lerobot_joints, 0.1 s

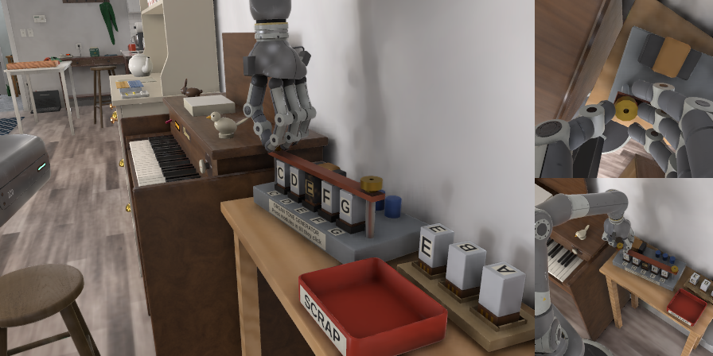R joints -46 27 -32 103 0 64 43, 560 180 934, 0 0 -100, 59 -81 0, 25, tips 0 -23 175, 30 18 176, 0 26 178, -30 17 176. Torso joints 692. Camera 436 -642 1130, 12 94 -32, 99 -14 -4
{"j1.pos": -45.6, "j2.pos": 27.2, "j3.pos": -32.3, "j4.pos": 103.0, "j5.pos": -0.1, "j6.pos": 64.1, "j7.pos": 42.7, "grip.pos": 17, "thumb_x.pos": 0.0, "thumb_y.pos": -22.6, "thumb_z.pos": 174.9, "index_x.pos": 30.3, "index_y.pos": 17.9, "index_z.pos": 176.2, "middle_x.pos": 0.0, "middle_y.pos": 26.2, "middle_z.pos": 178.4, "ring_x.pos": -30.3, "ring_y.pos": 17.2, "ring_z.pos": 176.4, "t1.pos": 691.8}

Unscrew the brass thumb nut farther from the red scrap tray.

{"j1.pos": -40.4, "j2.pos": 25.7, "j3.pos": -25.6, "j4.pos": 103.2, "j5.pos": -3.7, "j6.pos": 63.0, "j7.pos": 19.4, "grip.pos": 7, "thumb_x.pos": 0.0, "thumb_y.pos": -14.9, "thumb_z.pos": 172.5, "index_x.pos": 30.3, "index_y.pos": 17.7, "index_z.pos": 176.3, "middle_x.pos": 0.0, "middle_y.pos": 16.4, "middle_z.pos": 176.2, "ring_x.pos": -30.3, "ring_y.pos": 17.9, "ring_z.pos": 176.1, "t1.pos": 691.8}
